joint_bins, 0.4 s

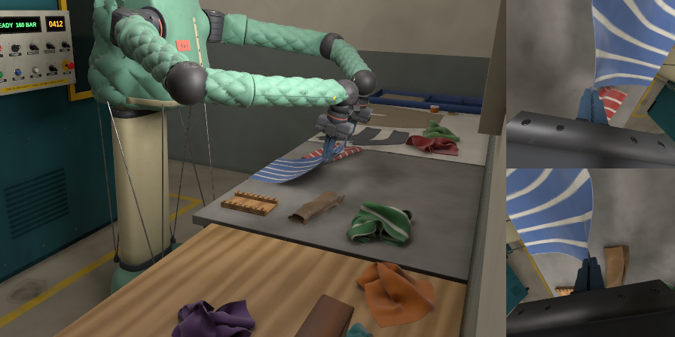R joints 76 33 -87 90 88 -92 -37, 800 -116 934, -21 -1 -98, 98 6 -21, 2. L joints 82 34 -94 92 91 -90 -29, 788 123 942, -22 6 -97, -98 -6 21, 2. Torso joints 756. Base. Camera 1350 -1549 1393, -47 82 -32, 86 51 2

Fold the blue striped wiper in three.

127 127 128 126 127 128 126 1 127 127 128 125 127 128 126 3 128 128 128 128
